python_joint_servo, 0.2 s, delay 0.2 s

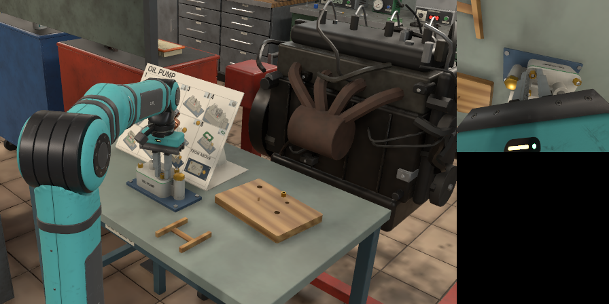R joints -37 -2 106 0 76 9, 519 343 922, 0 0 -100, -46 89 0, 17. Camera -257 -671 1583, 64 64 -42, 71 -70 4
arm.servo_j([-0.644, -0.032, 1.846, -0.003, 1.324, 0.163])
arm.gripper.move(0.017)

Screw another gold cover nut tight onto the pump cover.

arm.servo_j([-0.645, -0.033, 1.847, -0.002, 1.323, -0.868])
